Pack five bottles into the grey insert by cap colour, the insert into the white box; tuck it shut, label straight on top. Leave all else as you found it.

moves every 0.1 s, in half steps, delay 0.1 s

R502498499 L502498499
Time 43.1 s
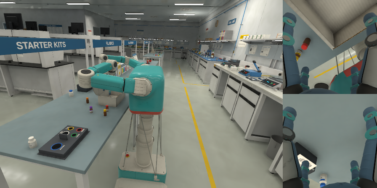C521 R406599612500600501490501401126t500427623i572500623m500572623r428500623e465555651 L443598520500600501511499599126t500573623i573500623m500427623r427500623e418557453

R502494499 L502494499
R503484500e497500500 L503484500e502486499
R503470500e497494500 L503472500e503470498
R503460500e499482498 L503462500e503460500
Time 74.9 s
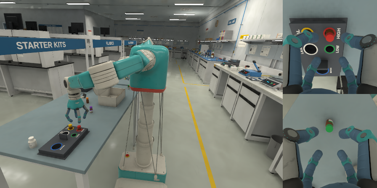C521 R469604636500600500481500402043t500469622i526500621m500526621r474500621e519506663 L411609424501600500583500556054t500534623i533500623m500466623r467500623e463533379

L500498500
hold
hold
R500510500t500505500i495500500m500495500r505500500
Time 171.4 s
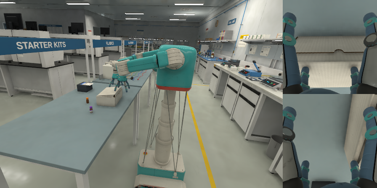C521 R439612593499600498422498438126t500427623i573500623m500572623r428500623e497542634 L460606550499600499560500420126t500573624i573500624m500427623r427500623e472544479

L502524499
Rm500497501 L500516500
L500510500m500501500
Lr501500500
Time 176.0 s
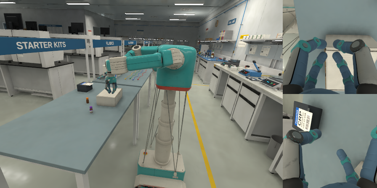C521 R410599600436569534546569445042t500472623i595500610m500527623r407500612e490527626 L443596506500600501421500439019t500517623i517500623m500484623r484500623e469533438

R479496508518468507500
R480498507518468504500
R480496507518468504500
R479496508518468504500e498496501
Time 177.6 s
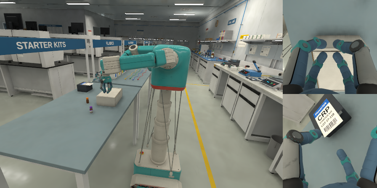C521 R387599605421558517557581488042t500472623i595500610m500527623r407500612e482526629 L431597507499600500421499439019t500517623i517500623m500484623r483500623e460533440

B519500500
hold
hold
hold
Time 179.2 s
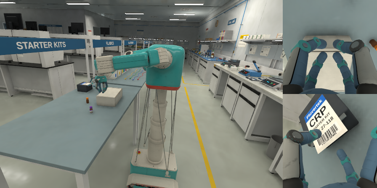C521 R374615607420557517556582488042t500472623i595500610m500527623r407500612e472541621 L425596508499600500421499439019t500517623i517500623m500484623r483500623e451533441

R479496505
R488494504
hold
hold
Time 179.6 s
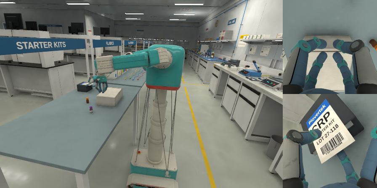C521 R369615608420557517556582488042t500472623i595500610m500527623r407500612e471544615 L425596508499600500421499439019t500517623i517500623m500484623r483500623e451533441

hold
Rt500505500m500495500
hold
Rt500506500m500495500
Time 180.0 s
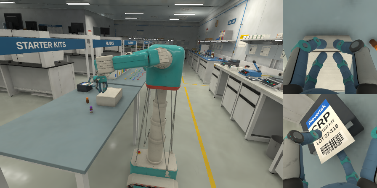C521 R369615608420557517556582488037t500475623i595500610m500525623r407500612e471544615 L425596508499600500421499439019t500517623i517500623m500484623r483500623e451533441

Rt500505500m500495500
Rt500505500m500495500
Rt500505500m500495500
Rt500505500m500495500
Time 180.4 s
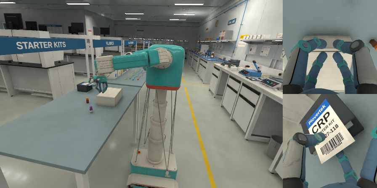C521 R369615608420557517556582488025t500481623i595500610m500520623r407500612e471544615 L425596508499600500421499439019t500517623i517500623m500484623r483500623e451533441

Rt500505500m500495500
Rt500505500m500495500
Rt500505500m500494500
Rt500505500m500494500
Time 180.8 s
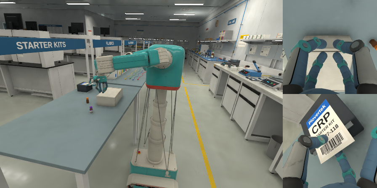C521 R369615608420557517556582488014t500487623i595500610m500514623r407500612e471544615 L425596508499600500421499439019t500517623i517500623m500484623r483500623e451533441

Rt500506500m500494500
Rt500506500m500494500
Rt500506500m500494500
R500492500t500502499i501500499m500496498
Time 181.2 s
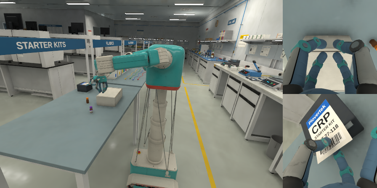C521 R369615608420557517556582488000t500494624i595500610m500508624r407500612e471544615 L425596508499600500421499439019t500517623i517500623m500484623r483500623e451533441

R497482500t500505496m500492495r498500498
R491470502t500508494i497500502m500487492r501500500
R490460503t500509494i495500504m500487492r503500503
R485450504t500509495i494500505r504500503
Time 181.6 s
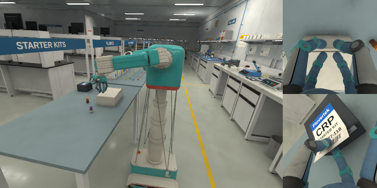C521 R368611608420557517556582488000t500495623i592500612m500506623r409500613e470542615 L425596508499600500421499439019t500517623i517500623m500484623r483500623e451533441

R481444504i496500503r504500502
R482436503i497500502r503500502
R491430502r505500503
R518436487i498500501r506500503
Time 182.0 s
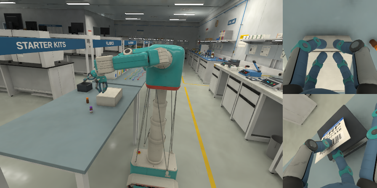C521 R364599609420557517556582488000t500496622i586500617m500505623r414500616e469535616 L425596508499600500421499439019t500517623i517500623m500484623r483500623e451533441

R553456461500498500500i498500501r505500503e507436542
R577474443i497500502r505500503e509444538
R586488434500498500500i496500502r505500502
R586496431500498500500
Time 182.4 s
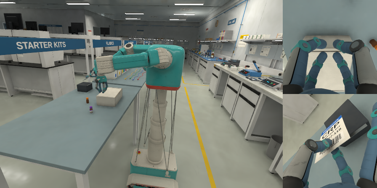C521 R375590600419557516556582489000t500496622i583500618m500505623r420500620e470523624 L425596508499600500421499439019t500517623i517500623m500484623r483500623e451533441

R588500430502498499500
R586498431502498499500i497500501r501500501
R586496431500496500500
R588498430i497500502
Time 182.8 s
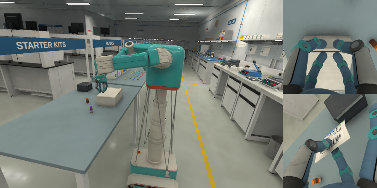C521 R394590585419557515556582490000t500496622i579500620m500505623r424500621e471519626 L425596508499600500421499439019t500517623i517500623m500484623r483500623e451533441

R587498433500498500500
R586498431502498499500
R586496431502498499500
R584496433500498500500i501500499
